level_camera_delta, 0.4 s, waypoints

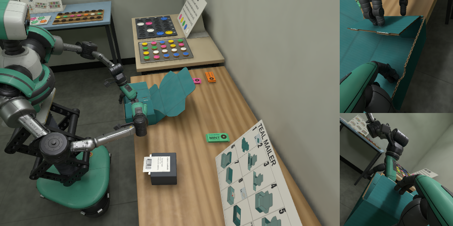R -192 810 825, -10 83 55, -14 -56 82, 76, tips 15 1 124, 24 93 125, 7 91 125, -10 40 66, -21 39 59. L -273 879 961, -26 97 3, -87 -24 44, 71, tips 15 -2 125, 23 -88 125, 6 -87 124, -10 -41 64, -21 -39 59. Base. Camera 1706, -2 70 71, 100 3 0

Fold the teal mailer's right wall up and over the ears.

R510514510486495497501t500501500i500499500m500500500l500500500 L497506502501500502501t500499500i500500500m500496501r500500500l500500500 B500500500
